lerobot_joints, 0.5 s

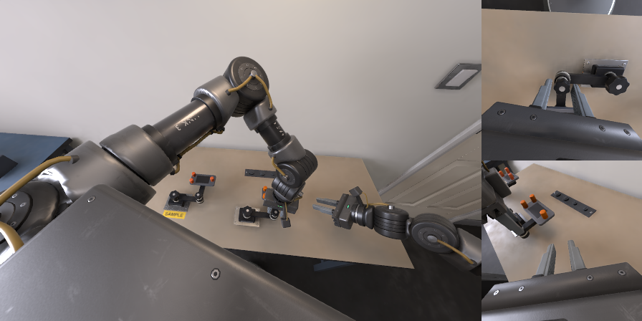R joints 53 50 -82 109 -29 -1 -125, 478 -131 109, 21 77 -60, 97 -26 0, 25. L joints 95 -8 -127 106 -52 -4 -151, 389 7 84, -1 0 -100, -15 99 0, 38. Torso joints 812. Head 25 52. Camera 119 32 701, 56 27 -78, 43 -90 0
{"right_j1.pos": 53.0, "right_j2.pos": 50.5, "right_j3.pos": -81.8, "right_j4.pos": 108.9, "right_j5.pos": -28.7, "right_j6.pos": -1.5, "right_j7.pos": -125.4, "right_grip.pos": 23, "left_j1.pos": 95.4, "left_j2.pos": -7.8, "left_j3.pos": -127.0, "left_j4.pos": 106.1, "left_j5.pos": -52.0, "left_j6.pos": -4.2, "left_j7.pos": -150.9, "left_grip.pos": 34, "t1.pos": 812.0, "pan.pos": 25.2, "tilt.pos": 51.5}

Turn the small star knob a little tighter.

{"right_j1.pos": 53.0, "right_j2.pos": 50.5, "right_j3.pos": -81.8, "right_j4.pos": 108.9, "right_j5.pos": -28.7, "right_j6.pos": -1.5, "right_j7.pos": -125.4, "right_grip.pos": 23, "left_j1.pos": 93.1, "left_j2.pos": -5.9, "left_j3.pos": -123.8, "left_j4.pos": 106.2, "left_j5.pos": -55.9, "left_j6.pos": -6.2, "left_j7.pos": -124.4, "left_grip.pos": 33, "t1.pos": 812.0, "pan.pos": 25.2, "tilt.pos": 51.5}
